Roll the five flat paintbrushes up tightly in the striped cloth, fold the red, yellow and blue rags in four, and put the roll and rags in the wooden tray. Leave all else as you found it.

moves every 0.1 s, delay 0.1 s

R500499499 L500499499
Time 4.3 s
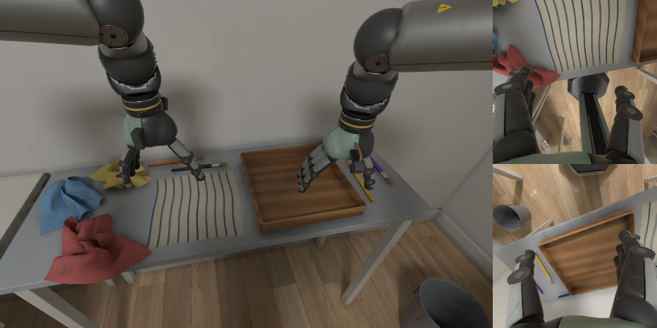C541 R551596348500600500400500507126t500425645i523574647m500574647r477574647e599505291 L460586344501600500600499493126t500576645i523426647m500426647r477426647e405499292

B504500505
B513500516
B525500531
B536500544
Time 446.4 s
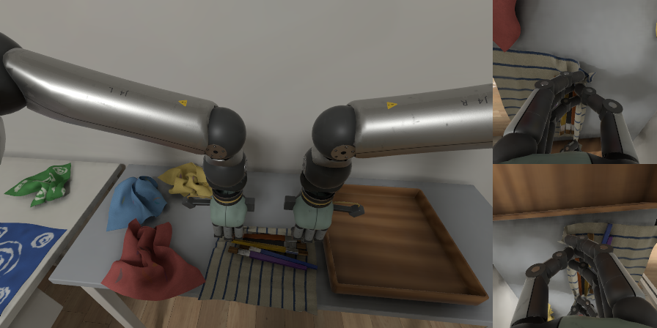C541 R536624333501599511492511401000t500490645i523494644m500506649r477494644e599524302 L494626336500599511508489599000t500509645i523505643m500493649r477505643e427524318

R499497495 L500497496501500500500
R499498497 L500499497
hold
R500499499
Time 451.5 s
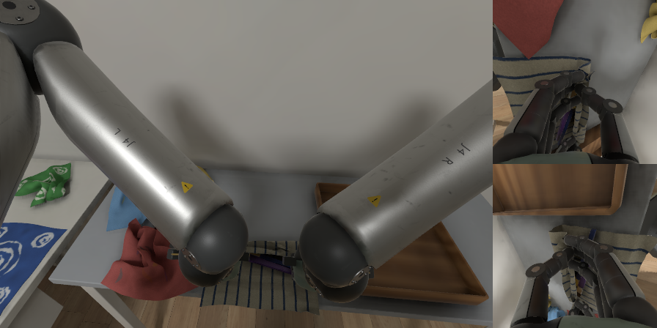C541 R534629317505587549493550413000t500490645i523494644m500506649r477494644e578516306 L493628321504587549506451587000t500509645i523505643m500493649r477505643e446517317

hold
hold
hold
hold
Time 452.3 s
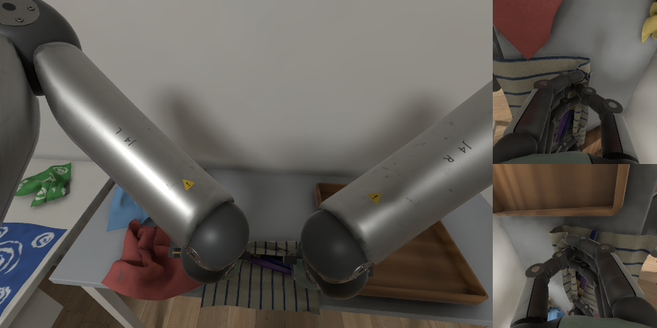C541 R534629319504588547493548412000t500490644i523498644m500506648r477497644e581515305 L493629322504588547507453588000t500508644i523501644m500492648r477501644e444518318

R500497503495500501500i500519501r500519501 L501497503495500500500t500517501i500482501m500484500r500481501
R500497503496500501500i500511500m500509500r500513501 L500497503495500500500t500510500m500491500
R500498503496500500500 L500498503496500500500t500504500r500493500
R500498504495500500500 L501498504496500501500m500499500
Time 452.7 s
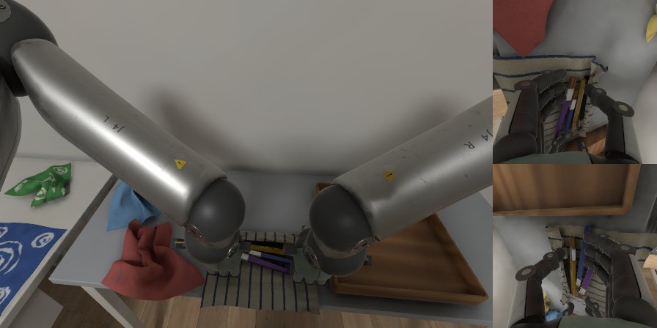C541 R534629320503591541493541409032t500475645i523523647m500524647r477522647e588516303 L493628324503591541508459591032t500525645i523478647m500476647r477478647e437518317

R500498504495500500500 L501498504495500501500
R501499503496500501500 L500498503495500500500
R500499503496500501500 L500499503496500500500
R500499503496500500500 L500499503496500500500
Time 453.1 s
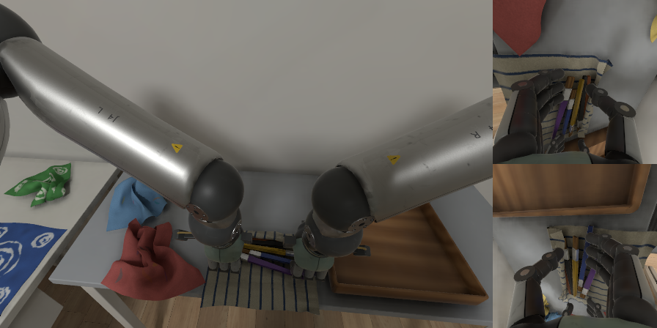C541 R534628322502594535493535406035t500473645i523525646m500525647r477525647e592516302 L493627326503594534508465594034t500526645i523475647m500475647r477475646e433519317

R500499502497500500500
R500499500
hold
hold
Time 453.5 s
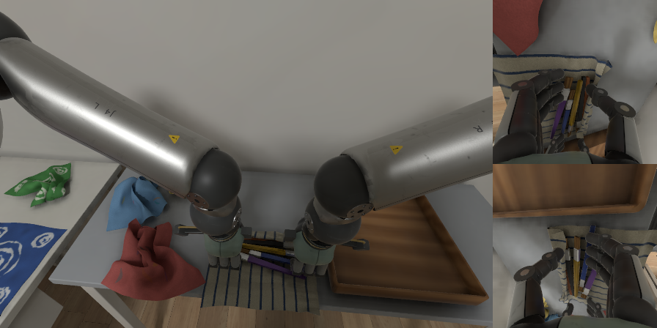C541 R535628323502595530493530405035t500473645i523525646m500525647r477525647e594517302 L493627327503595531508469595034t500526645i523475647m500475647r477475646e431519317

R500496499t500499500i500502500m500501500r500502500 L500497499t500502500i500498500m500499500r500498500
R500493499t500495500i500505500m500505500r500505500 L500494500500500501500t500505500i500495500m500495500r500495500
R499488499t500492500i500508500m500508500r500509500 L500488499t500508500i500492500m500492500r500492500
R499485499t500489500i500510500m500510500r500511500 L499483499t500511500i500490500m500490500r500490500
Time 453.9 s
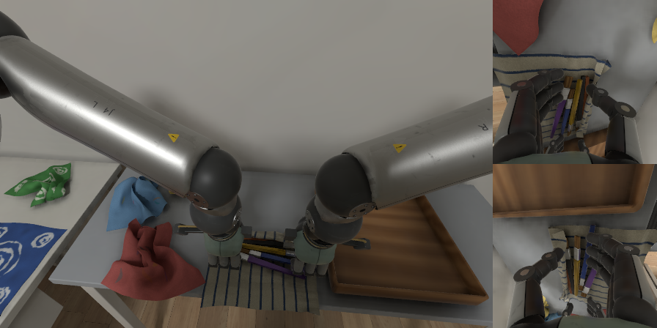C541 R535627323502595530493531405037t500472645i523527647m500527647r477526647e594516301 L493626327502595531508469595037t500528645i523473647m500473647r477473647e431518316

R498484498497500500500t500488500i500511500m500511500r500511500e501489493 L494483500497500500500t500509500i500491500m500491500r500491500
R496486497494500500500t500489500i500511500m500511500r500510500 L490486501494500500500
R494488497493500500500 L488488503492499501500
R494490497492500501500 L487489503491499501500t500502500
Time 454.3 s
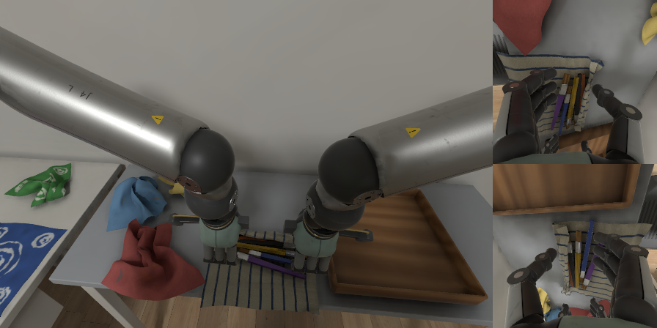C541 R534621323502596526493526404061t500460645i523539647m500539647r477539647e595512298 L491620327502596527508473596057t500538645i523463647m500463647r477463647e426515314

R494490497492501501500 L487489503491500501500
R494490496492500501500 L487489502492500501500
R493490496491500501500 L486489502492500501500
R494490496491500501500r500501500 L487490503492500501500
